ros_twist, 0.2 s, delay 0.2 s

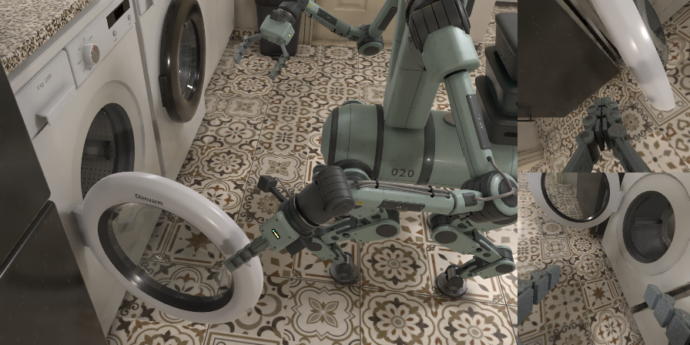R 500 -52 621, 42 67 -61, 88 -47 8, 116. L 421 625 594, 66 6 -75, -33 -87 -36, 0. Camera 288 1179 1279, 12 -76 -64, -99 -16 0

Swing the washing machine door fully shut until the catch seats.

right_twist: {linear: {x: 0.000, y: 0.000, z: 0.000}, angular: {x: 0.00, y: 0.00, z: 0.00}}
right_gripper: {position: 0.116}
left_twist: {linear: {x: 0.057, y: 0.003, z: -0.050}, angular: {x: 0.00, y: 0.00, z: 0.09}}
left_gripper: {position: 0.000}
